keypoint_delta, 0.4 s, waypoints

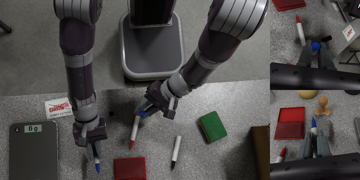R -125 877 -70, 9 65 -76, -98 -7 -18, 16. L 22 876 65, -63 67 -40, -74 -35 57, 19. Camera 968, 0 99 16, 100 0 0

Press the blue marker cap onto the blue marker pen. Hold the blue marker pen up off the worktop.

R516488522526491504562489499 L535491458507502495478499531
